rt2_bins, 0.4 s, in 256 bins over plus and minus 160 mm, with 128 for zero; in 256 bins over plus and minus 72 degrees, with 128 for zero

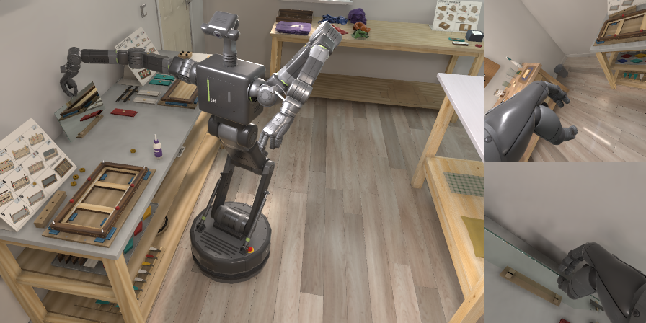R 261 -829 200, -7 20 -98, 34 -92 -21, 8, tips 16 38 122, 23 60 124, 6 61 123, -10 40 65, -21 39 59. L 330 393 362, 0 0 -100, -95 30 0, 46, tips 15 -16 124, 24 -77 125, 6 -77 125, -10 -40 66, -22 -39 60. Base. Camera 1283 843 1119, -68 -40 -62, -52 85 1

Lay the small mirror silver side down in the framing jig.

0 128 131 114 128 128 128 206 126 111 134 129 136 131 128 135 131 128 128 130 128 128 130 128 128 128 128 128 128 133 128 128 128 128 128 128 128 128 128 128 128 128 128 128 128 128 128 128
